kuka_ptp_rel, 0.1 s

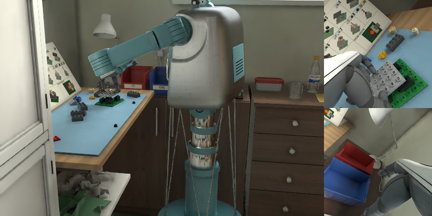R joints -9 59 66 131 82 -109 13, 300 -468 284, 0 0 -100, 100 0 0, 96, tips 15 -12 123, 21 106 124, 4 106 125. L joints 70 40 -88 123 28 -87 88, 445 129 56, 0 1 -100, -100 -5 0, 30, tips 15 -16 108, 16 -78 108, 6 -45 63. Torso joints 333. Base. Camera -590 1696 557, 41 -86 -29, -90 -43 0

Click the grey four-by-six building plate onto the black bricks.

R: PTP_REL {A1 -0.01, A2 -0.01, A3 -0.02, A4 -0.05, A5 -0.02, A6 0.02, A7 -0.05}
L: PTP_REL {A1 -0.16, A2 -0.18, A3 -0.07, A4 -0.34, A5 -0.20, A6 0.17, A7 -0.01}
L: GRIP(14.9)
